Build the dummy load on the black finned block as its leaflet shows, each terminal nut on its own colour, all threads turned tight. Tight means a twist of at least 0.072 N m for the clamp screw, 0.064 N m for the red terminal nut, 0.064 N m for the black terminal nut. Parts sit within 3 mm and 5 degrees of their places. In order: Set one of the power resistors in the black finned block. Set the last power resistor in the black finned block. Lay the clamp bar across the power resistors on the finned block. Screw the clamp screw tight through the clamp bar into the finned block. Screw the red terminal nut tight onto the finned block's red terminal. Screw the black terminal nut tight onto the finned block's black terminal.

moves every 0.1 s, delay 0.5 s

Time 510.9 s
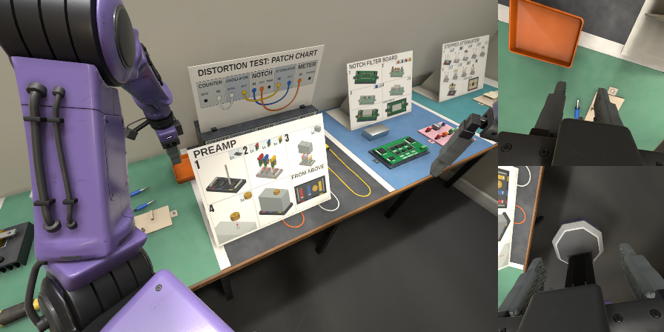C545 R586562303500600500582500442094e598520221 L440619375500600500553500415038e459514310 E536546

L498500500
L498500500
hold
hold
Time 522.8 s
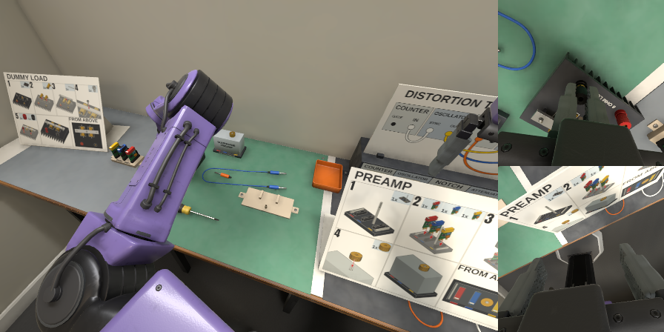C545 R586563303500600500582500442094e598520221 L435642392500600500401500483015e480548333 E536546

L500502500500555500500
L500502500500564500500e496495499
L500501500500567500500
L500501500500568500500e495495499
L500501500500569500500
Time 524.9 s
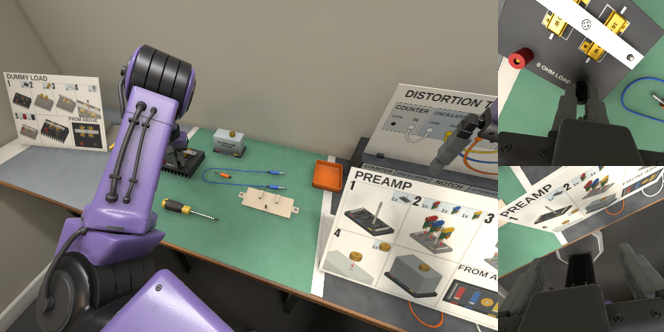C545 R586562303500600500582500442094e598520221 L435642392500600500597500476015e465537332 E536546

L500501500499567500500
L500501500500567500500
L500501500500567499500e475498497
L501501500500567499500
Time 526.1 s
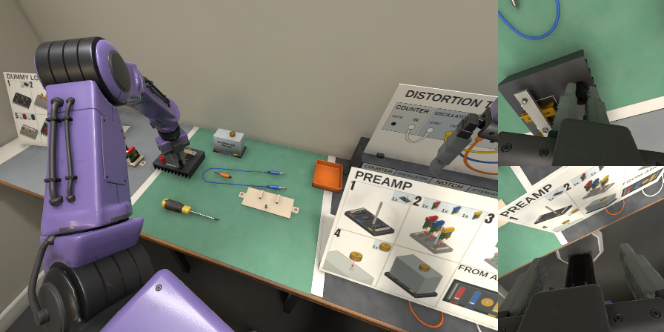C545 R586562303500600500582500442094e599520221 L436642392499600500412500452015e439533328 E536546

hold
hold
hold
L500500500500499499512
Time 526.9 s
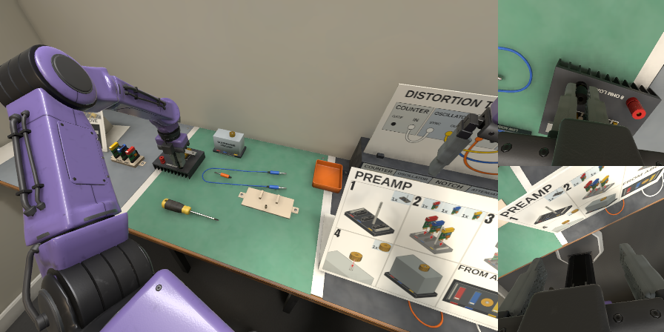C545 R586563303500600500582500442094e598520221 L435642392499600500402499518015e428536326 E536546

L501500499500490500500
L500500500500477500500
L499500499500459500500
L500500500500445500500
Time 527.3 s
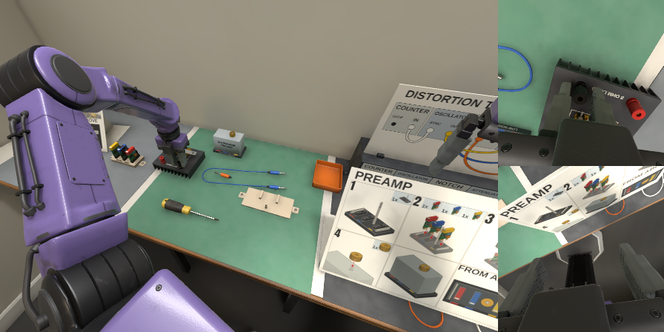C545 R586563303500600500582500442094e599520221 L435642392500600500402500518027e428536326 E536546

L500500500500436500500
L500499500500434500500
L500500500500433500500
L500500500500433500500
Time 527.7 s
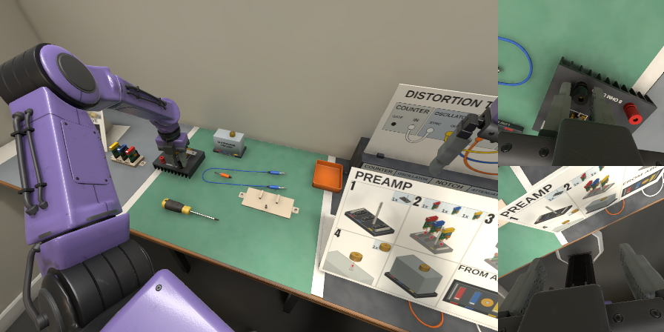C545 R586563303500600500582500442094e599520221 L436642392500600500400500493027e431535326 E536546

L500500500500433500500
L500499500500433500500e530501505
L500500499500433500500
L500500500500433500500
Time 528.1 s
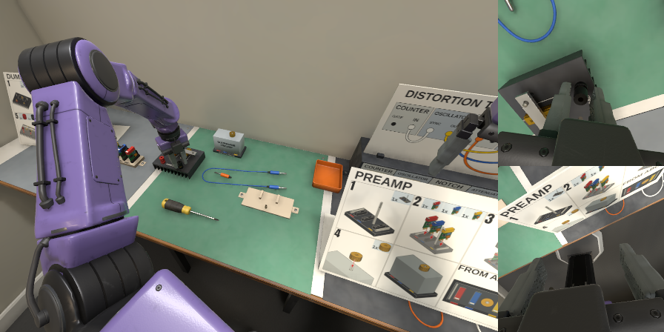C545 R586563303500600500582500442094e598520221 L435642392500600500435500424027e440533328 E536546

L500500500500433500500
L500500500500433500500
L500500500500433500500
L500500499500433500500e524508503
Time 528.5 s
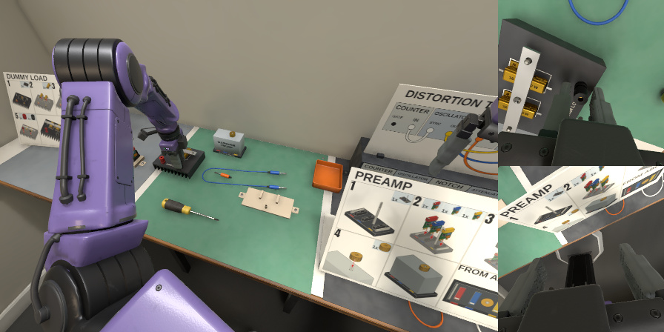C545 R586563303500600500582500442094e598520221 L436643392500600500524500403027e451533330 E536546

L500500500500433500500
L500499500500433500500
L500500500500433500500
L500500500500433500500e518509502
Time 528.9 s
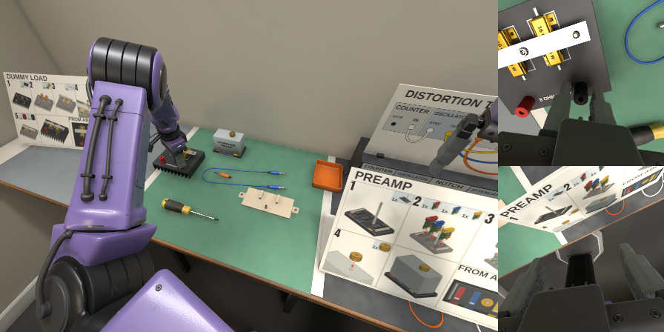C545 R586563303500600500582500442094e599520221 L435643392500600500588500452027e459535331 E536546

L500500500500433500500
L500500500500433500500
L500500500500433500500e514509501
L500500499500433500500
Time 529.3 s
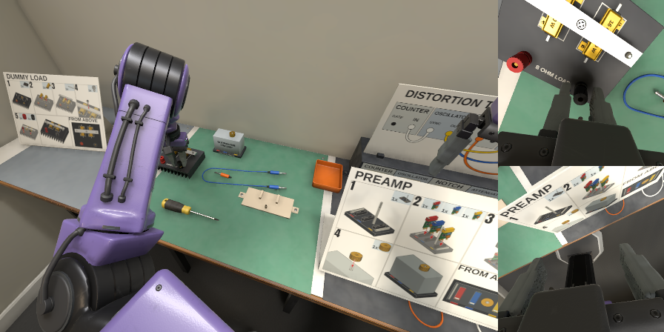C545 R586562303500600500582500442094e598520221 L435642392500600500594500533027e467537332 E536546

L500500500501432500500
L500500499500432500500e512508500
L500500500500432500500
L500500500500433500500
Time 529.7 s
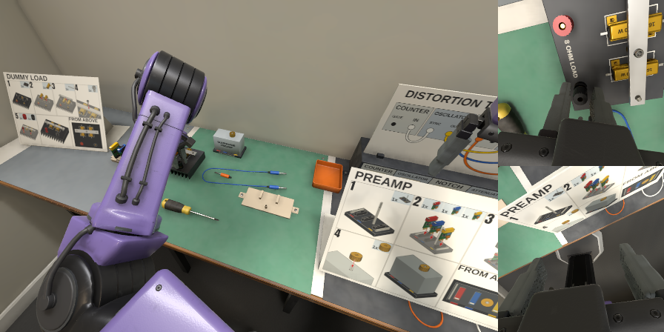C545 R586563303500600500582500442094e598520221 L435643392500600500549500587027e472541332 E536546

L500500500500433500500e509507500
L500500500500433500500
L500500500500433500500
L500499500500435501500e507506500
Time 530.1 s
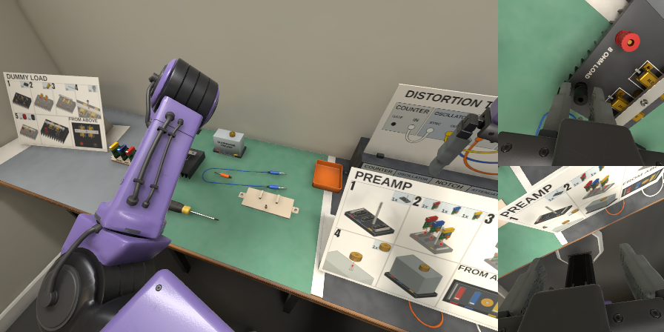C545 R586563303500600500582500442094e599520221 L436643392500600500467500595027e476544333 E536546

L500500499500446501500
L500500500500459500500
L500500500501477500500
hold
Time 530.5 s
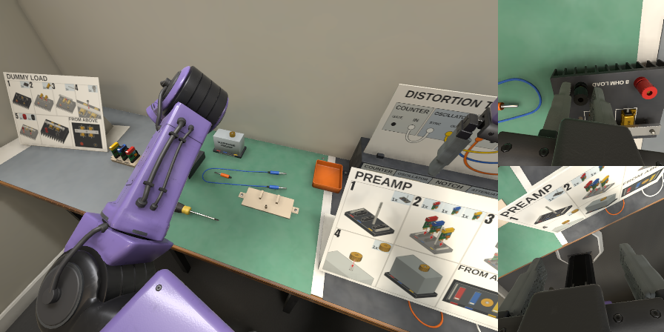C545 R586563303500600500582500442094e598520221 L436643392500600500408500540027e479546333 E536546

L500499500500498500500
hold
L500500500
L500500500500500500485
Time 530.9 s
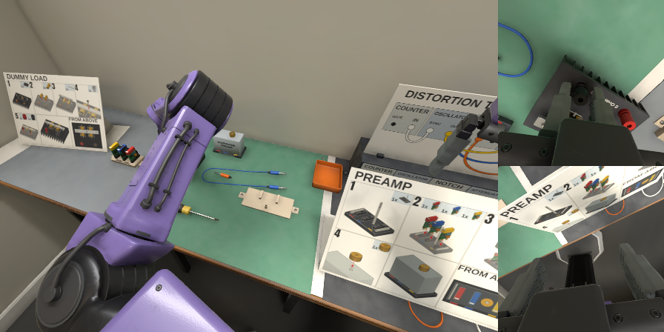C545 R586563303500600500582500442094e598520221 L435643392500600500401500485027e480548333 E536546

hold
hold
hold
hold
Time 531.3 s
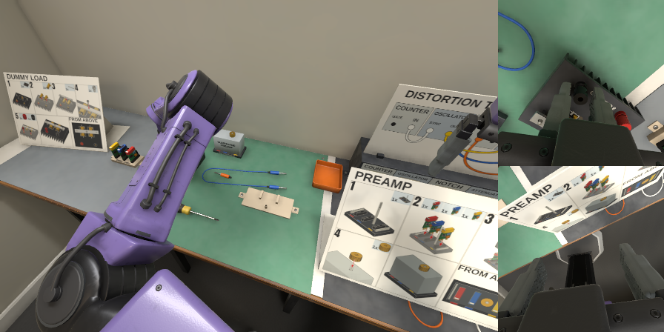C545 R586563303500600500582500442094e599520221 L435643392500600500402500483027e480547333 E536546

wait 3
L500500500500502500500
L500500500500510500500
L500500500500522500500e500500500
L500500500500540500500
L500500500500555500500e497497500
L500500500500564500500
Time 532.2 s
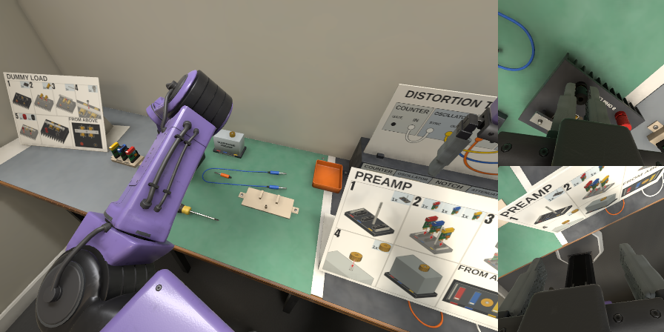C545 R586563303500600500582500442094e599520221 L435643392500600500401500483016e480547333 E536546

L500500500500567500500e494494499
L500500500500567500500
L500500500500567500500e493494499
L500500500500567500500
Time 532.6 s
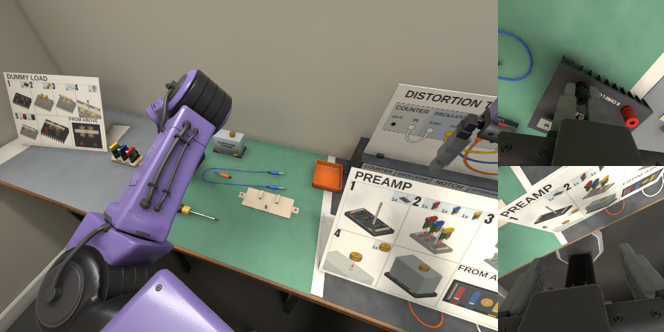C545 R586563303500600500582500442094e598520221 L435643392500600500403500525016e479547333 E536546

L500500500500568500500
L500500500500568500500e490493500
L500500500500568500500
L500500501500567500500
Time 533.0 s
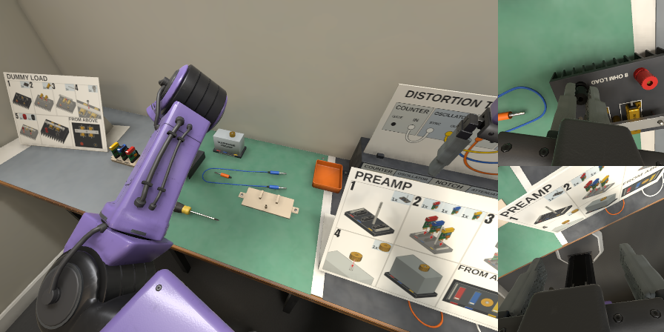C545 R586562303500600500582500442094e598520221 L435642392500600500453500588016e477544333 E536546

L500500501500567500500e486492500
L500500501499567500500
L500500501499568500500
L500500501500568500500e483492499
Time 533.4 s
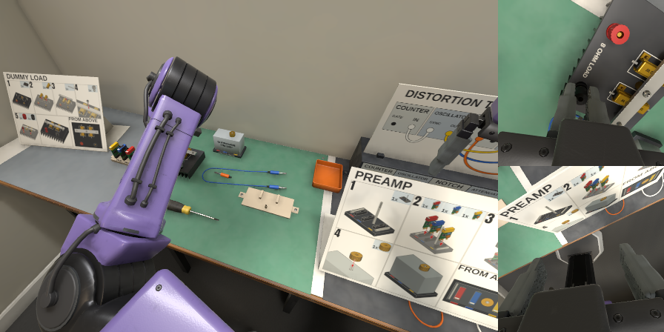C545 R586562303500600500582500442094e598520221 L435642392500600500524500597016e474541333 E536546

L500500501500568499500
L500500500500567499500
L501500500500567500500
L501500500500567500500e481493498
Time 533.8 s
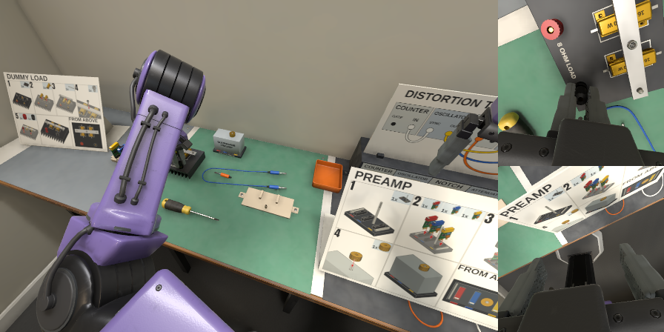C545 R586563303500600500582500442094e598520222 L435643392500600500588500548016e468539332 E536546

L501500500500567500500
L501500500500567500500
L501500500500567499500
L501500500500568499500e475497497
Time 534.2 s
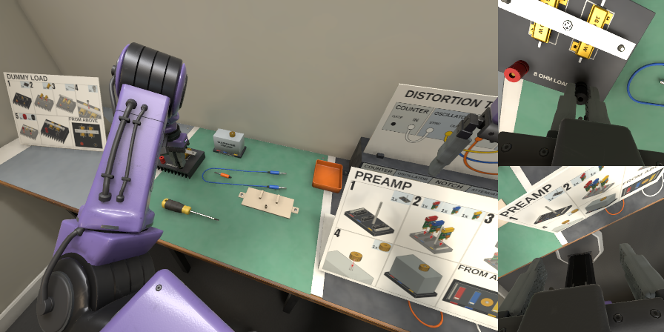C545 R586563303500600500582500442094e598520221 L435643392500600500594500466016e461535331 E536546

L500500500500568499500
L500500500500567500500
L500500500500567500500
L500500500500567500500
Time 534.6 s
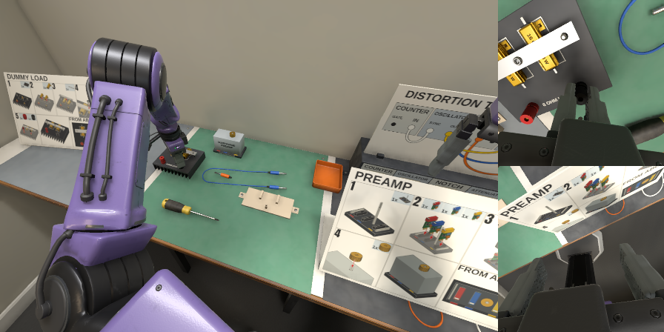C545 R586563303500600500582500442094e599520221 L436643392500600500539500408016e453533330 E536546

L500500500500567500500
L500500500500567499500
L500500500500565499500e472507495
L500500500500554499500
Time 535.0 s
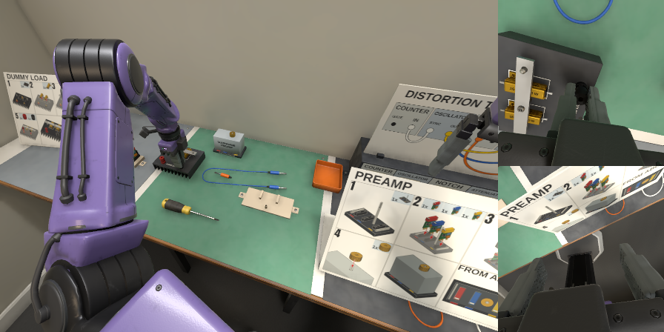C545 R586563303500600500582500442094e598520221 L435643392500600500457500410016e444533329 E536546

L500500500500540500500e481507497
L500500500500523500500
hold
hold
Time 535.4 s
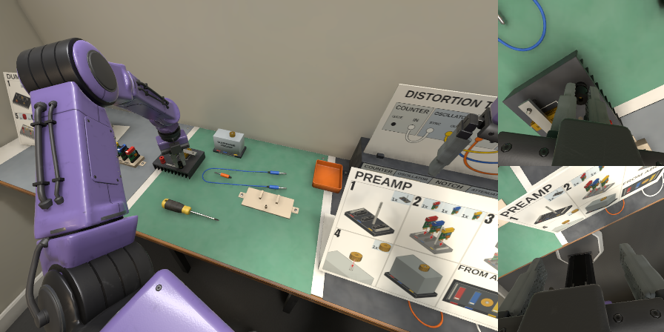C545 R586563303500600500582500442094e598520221 L435643392500600500404500471016e433535327 E536546

hold
L500500500500499500511
hold
hold
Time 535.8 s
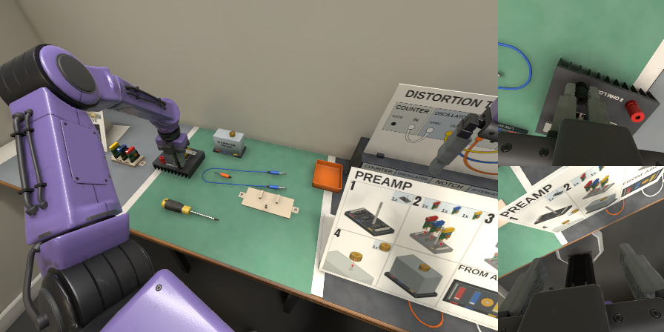C545 R586562303500600500582500442094e598520221 L435643392500600500402500517016e428536326 E536546

hold
L501500500500499500500
L500500500500490500500
L500500500500478500500
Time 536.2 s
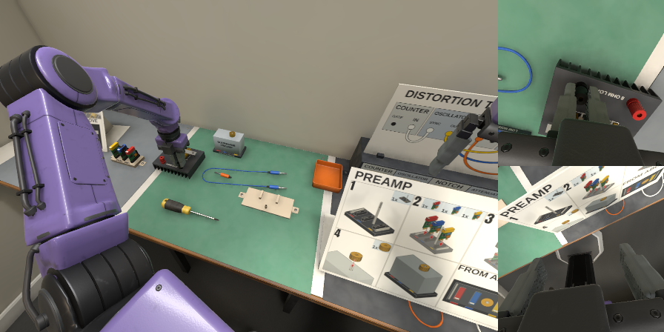C545 R586563303500600500582500442094e598520221 L435643392500600500402500518027e428536326 E536546

L500500499500460500500
L500500499500445500500
L500500499500436500500
L500499500500433500500
L500499500500433500500
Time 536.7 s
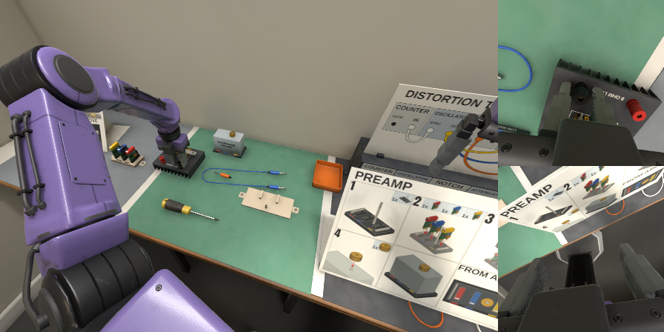C545 R586563303500600500582500442094e598520221 L435643392500600500401500511027e429536326 E536546

L500500500500433500500
L500500500500433500500
L500500500500433500500e530501505
L500500500500433500500
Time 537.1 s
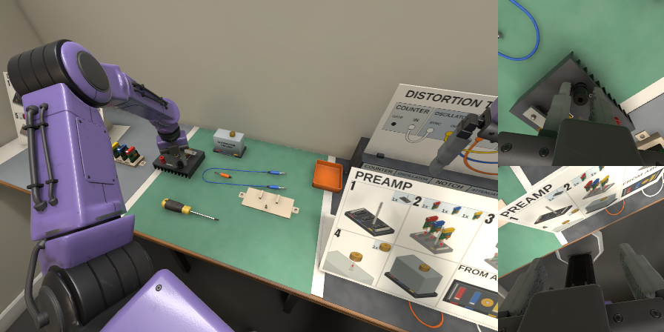C545 R586563303500600500582500442094e598520221 L435643392500600500415500447027e438533328 E536546

L500500500500433500500
L500500500500433500500
L500500500499433500500
L500500500500433500500
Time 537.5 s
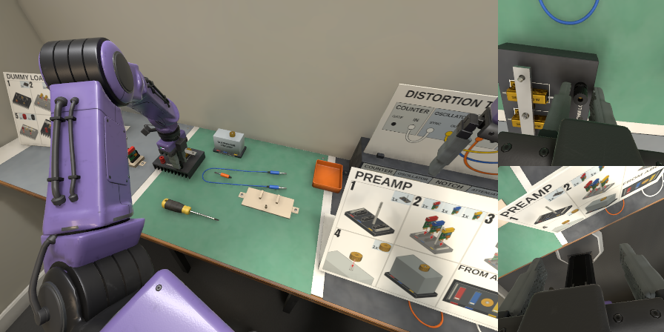C545 R586563303500600500582500442094e598520221 L435643392500600500493500400027e448533329 E536546

L500500500500433500500e524508503
L500500499500433500500
L500499500500433500500
L500499500500433500500
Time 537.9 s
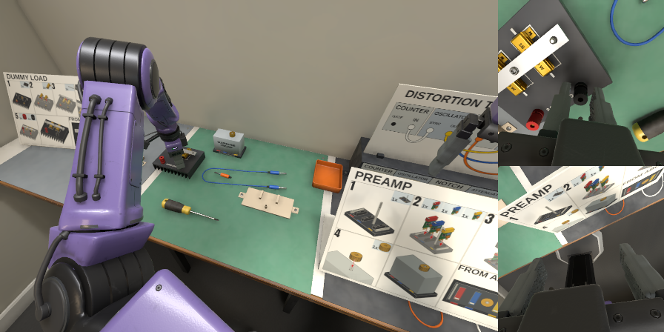C545 R586563303500600500582500442094e598520221 L435643392500600500569500428027e457534331 E536546

L500500500500433500500e518510502
L500500500500433500500
L501500500500433500500
L500500500500433500500
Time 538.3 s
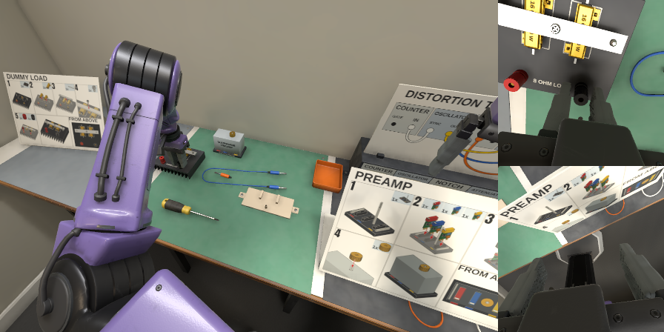C545 R586563303500600500582500442094e598520221 L436643392500600500600500492027e465537332 E536546

L500500499500433500500e514509501
L499500500500432500500
L500500500500432500500
L500500500500433500500e510508501
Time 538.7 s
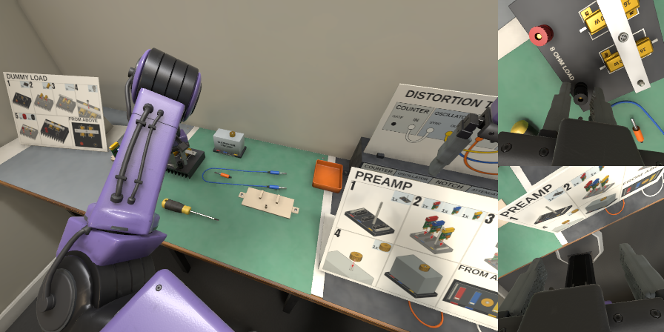C545 R586562303500600500582500442094e598520221 L436643392500600500566500576027e471540332 E536546

L500500499500433500500
L500500500500433501500
L500500500500433501500e509508500
L500500500500433501500
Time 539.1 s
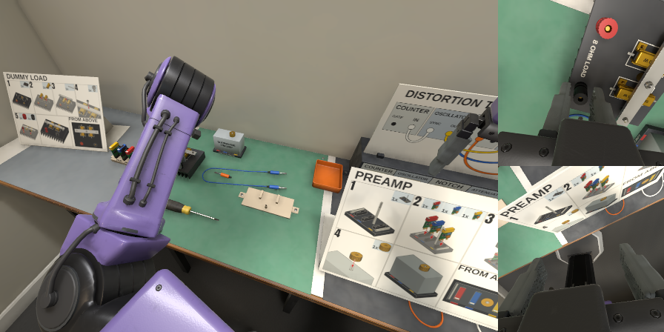C545 R586563303500600500582500442094e598520221 L435643392500600500488500599027e475543333 E536546

L500500500501435500500
L500500499500445500500e505505500
L500500500500459500500
L500500500500477500500
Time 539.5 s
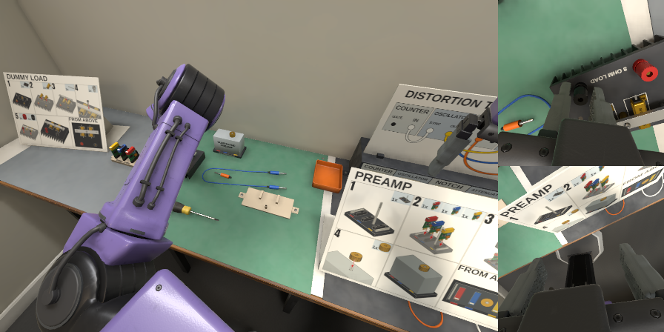C545 R586563303500600500582500442094e599520221 L436643392500600500425500566027e478546333 E536546

hold
hold
hold
L500499500500500500485
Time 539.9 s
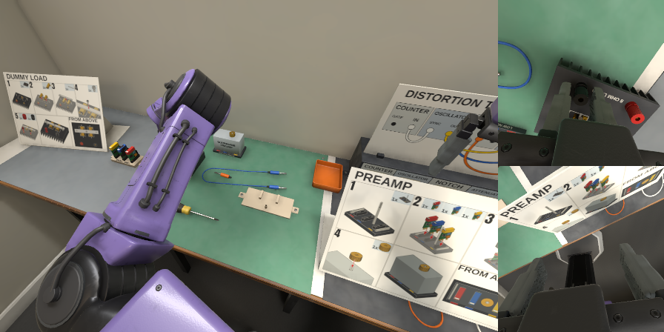C545 R586563303500600500582500442094e598520221 L435643392500600500400500497027e480548333 E536546

hold
L500500500
hold
L500500500500502500500
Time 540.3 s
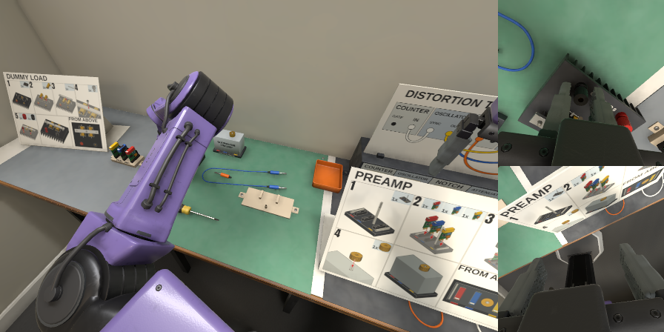C545 R586562303500600500582500442094e598520221 L436643392500600500401500483027e481548333 E536546

L500500500500510500500
L500500500500522500500
L500500500500540500500e497497500
L500500500500555500500
L500500500500564500500e496496500
L500500500500567500500
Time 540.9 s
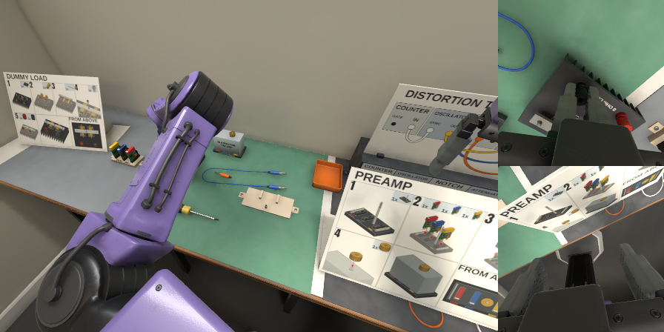C545 R586562303500600500582500442094e598520221 L436643392500600500401500486016e480548333 E536546

L500500500500567500500
L500500500500567500500e492493499
L500500500500567500500
L500500500500568499500e492493499
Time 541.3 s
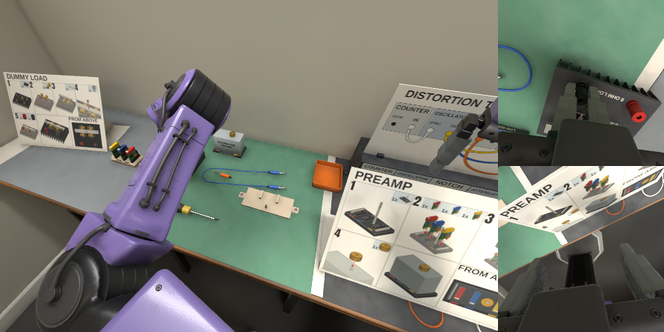C545 R586563303500600500582500442094e598520221 L436643392500600500410500544016e479546333 E536546

L500500500500568499500
L500500500500568500500
L500500500500567500500
L500500500500567500500e487492499
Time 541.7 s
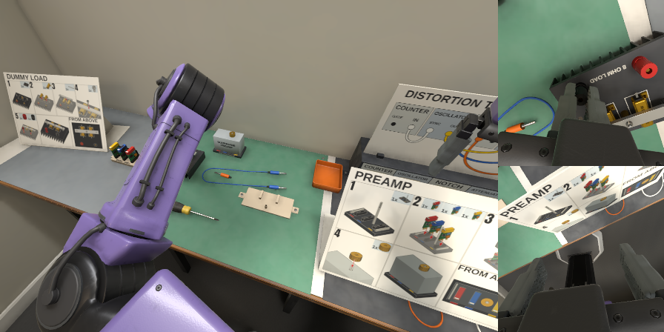C545 R586562303500600500582500442094e598520221 L436643392499600500462500593016e476544333 E536546

L500500500499567500500
L500500500500568500500
L500500500500568500500e483492499
L500500500500567500500
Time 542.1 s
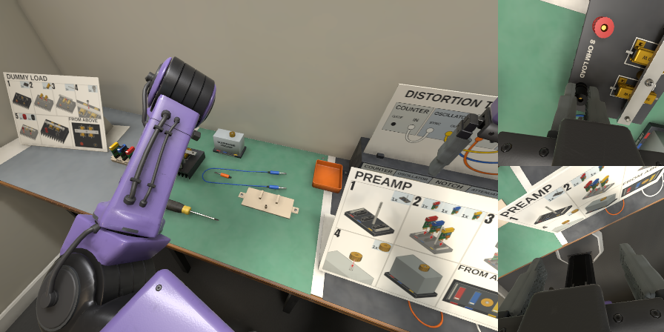C545 R586563303500600500582500442094e598520221 L435643392500600501553500585016e472541333 E536546

L500500500499567500500
L500500500499567500500
L500500500500568500500e479493498
L500500500500567499500
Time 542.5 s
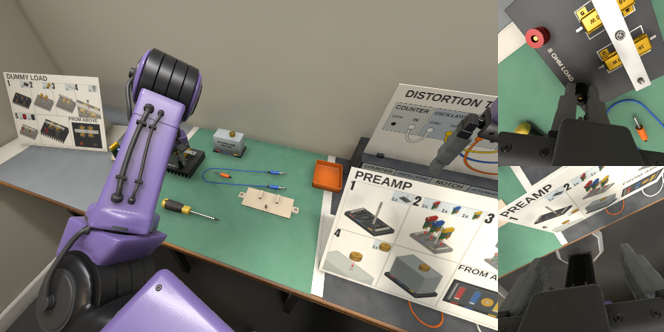C545 R586563303500600500582500442094e598520221 L435643392500600500596500528016e467538332 E536546

L500500500500567499500
L500500500500567500500
L500500500500567500500e476496497
L500500500500567500500
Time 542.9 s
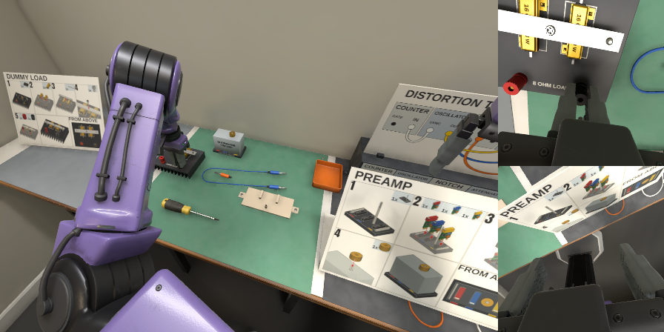C545 R586562303500600500582500442094e598520221 L435643392500600500585500448015e459535331 E536546

L500500500500567500500
L500500500500568500500
L500500500500568499500e473502496
L500500500499567499500
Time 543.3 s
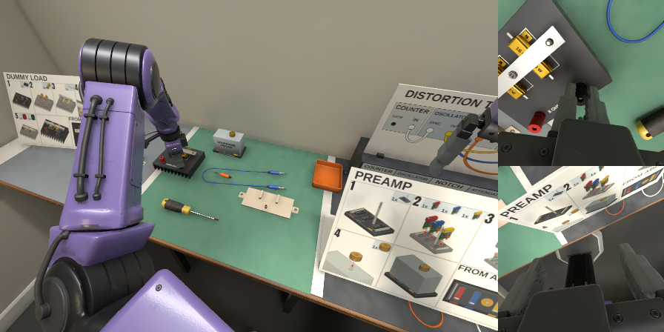C545 R586563303500600500582500442094e598520221 L435643392500600500519500402015e451533330 E536546

L500500500499567500500
L500500500500565500500
L500500500500554499500
L500500500500540499500e472509494
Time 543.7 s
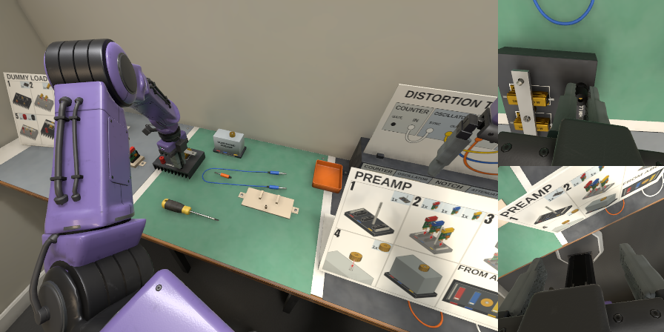C545 R586563303500600500582500442094e599520221 L435643392500600500439500421015e441533329 E536546

L500500500500522500500
L500500500500510500500
hold
hold
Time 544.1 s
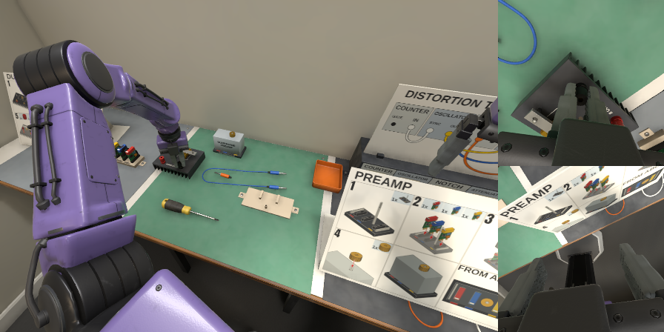C545 R586563303500600500582500442094e599520221 L435643392499600500400499490015e432535327 E536546

hold
L500500500500500500512
hold
hold
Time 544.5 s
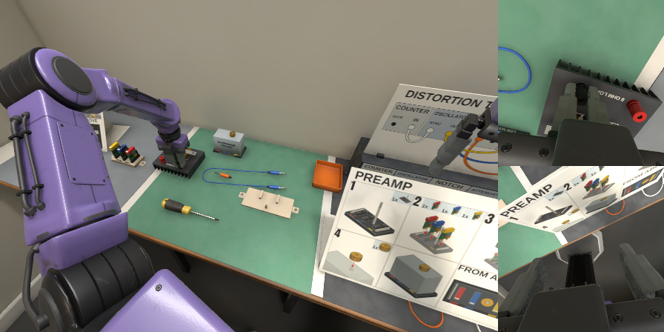C545 R586563303500600500582500442094e599520221 L435643392499600500402500518015e427537326 E536546

hold
L501500500500498500500
L500499500500489500500
L500499500500477500500
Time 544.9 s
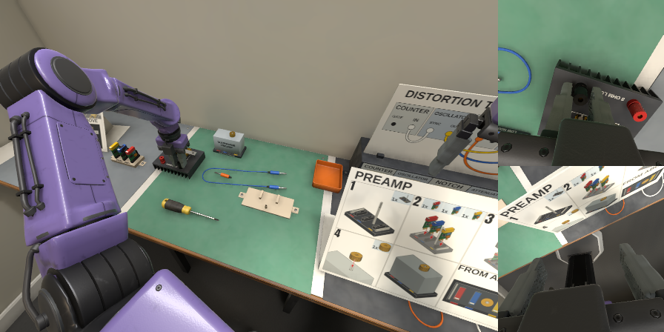C545 R586563303500600500582500442094e599520221 L435643392499600500402499518027e427537326 E536546

L500500499500460500500
L501500499500446500500
L500500499500436500500
L500499500501433500500
L500500500500433500500
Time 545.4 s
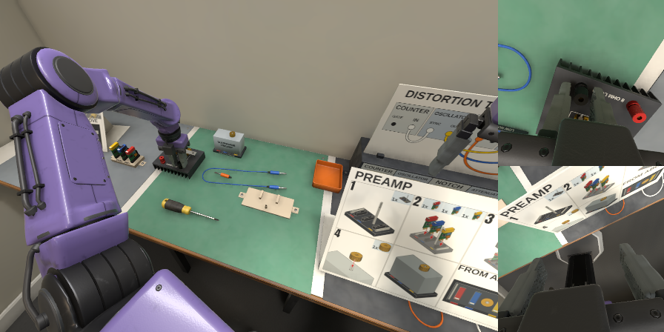C545 R586563303500600500582500442094e599520221 L435643392500600500400500506027e429536326 E536546

L500500500500433500500
L500500500500433500500
L500499500500433500500
L500500500500433500500e529501504
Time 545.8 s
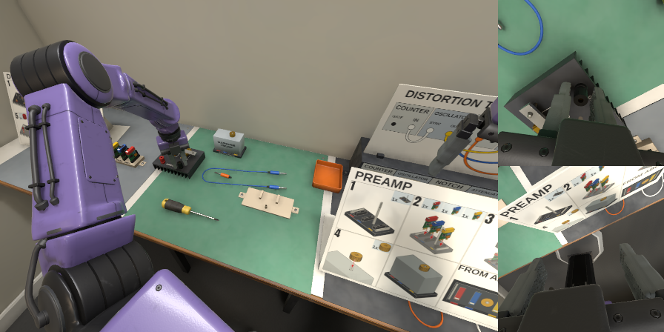C545 R586563303500600500582500442094e598520221 L435643392500600500421500439027e437534328 E536546

L500500500500433500500
L499500500500433500500
L500499500500433500500
L500500500500433500500
